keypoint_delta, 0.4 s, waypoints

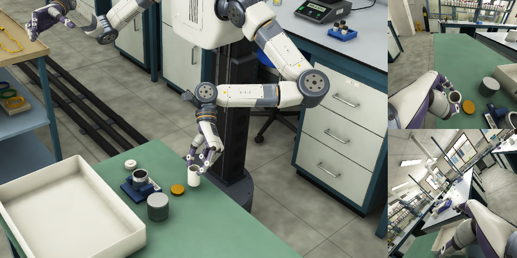R -421 539 1313, 53 15 -83, -83 -7 -55, 96, tips 15 -12 123, 21 106 124, 4 106 125, -13 107 122, -28 104 102. L 23 834 1010, -47 77 -43, -67 0 74, 17, tips 14 -24 124, 16 -68 125, 6 -44 65, -10 -40 58, -21 -40 53. Camera 1710, 1 57 82, 100 -2 0

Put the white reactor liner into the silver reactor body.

R500500500 L447452484499499508474499525t504476493i503525491m500499498r499499499l500499499
